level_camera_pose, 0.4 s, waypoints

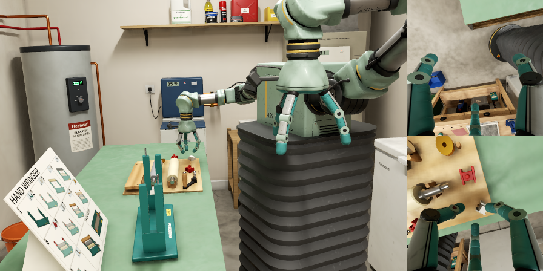R -92 472 1769, 0 100 0, 73 0 68, 45, tips 0 -31 146, 27 15 146, -27 16 147. L 181 172 702, 0 100 0, -37 0 93, 142, tips 0 82 147, 71 -41 147, -71 -41 147. Base. Camera 539, -1 22 97, 100 3 0
R477618692500600500573500568045t500500500i500500500m500500500 L545543426500600500463500593142t500500500i500500500m500500500 B500500500

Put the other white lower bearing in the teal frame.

R477628692500600500573500568041t500504500i497498500m503498500
